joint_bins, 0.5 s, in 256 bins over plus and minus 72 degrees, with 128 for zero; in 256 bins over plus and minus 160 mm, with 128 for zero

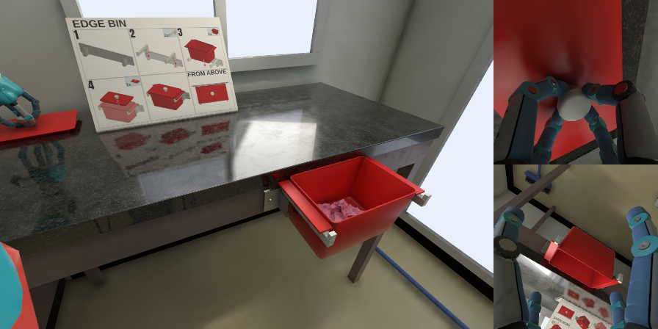R joints 44 45 -42 106 60 -71 -83, 509 -163 965, 36 39 -85, -74 68 0, 126, tips 0 -73 123, 72 0 123, 0 72 123, -72 0 123. L joints -16 73 17 46 78 -57 -133, 191 889 893, 22 30 -93, -19 95 26, 24, tips 0 18 121, 19 0 122, 0 -19 122, -18 0 121. Torso joints 518. Base. Head 40 34. Camera 144 57 1131, 63 53 -56, 64 -77 0

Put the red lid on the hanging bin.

128 128 128 128 128 128 128 255 128 128 128 128 128 128 128 128 128 128 128 128 115 135 138 139 132 121 134 19 128 132 131 132 128 132 128 124 132 124 128 133 128 128 128 128 128 128
